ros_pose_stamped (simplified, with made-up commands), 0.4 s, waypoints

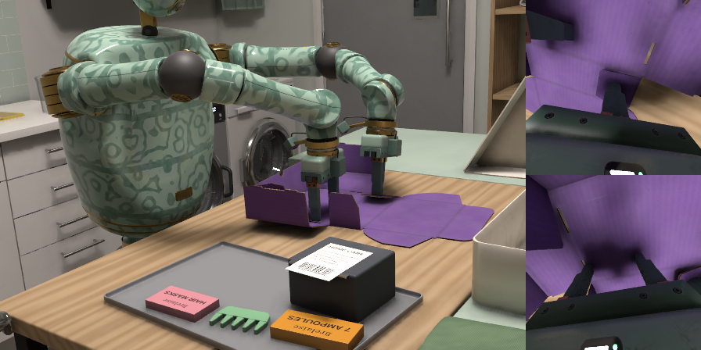R 551 9 15, 1 0 -100, -10 100 0, 75. L 603 147 26, 2 -20 -98, -10 97 -21, 0. Base. Camera 1247 -1114 459, -58 77 -26, 80 59 -6
right_pose: {position: {x: 0.5512, y: 0.0086, z: 0.0148}, orientation: {x: -0.048, y: 0.999, z: -0.001, w: 0.004}}
right_gripper: {position: 0.0754}
left_pose: {position: {x: 0.6030, y: 0.1472, z: 0.0261}, orientation: {x: -0.051, y: 0.993, z: -0.103, w: 0.006}}
left_gripper: {position: 0.0000}
base: {forward: 0.0000, left: 0.0000, turn_left: 0.000}

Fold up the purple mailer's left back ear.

right_pose: {position: {x: 0.5506, y: 0.0093, z: 0.0054}, orientation: {x: -0.050, y: 0.999, z: -0.004, w: 0.002}}
right_gripper: {position: 0.0759}
left_pose: {position: {x: 0.6035, y: 0.1475, z: 0.0180}, orientation: {x: -0.051, y: 0.994, z: -0.098, w: 0.002}}
left_gripper: {position: 0.0001}
base: {forward: 0.0000, left: 0.0000, turn_left: -0.001}
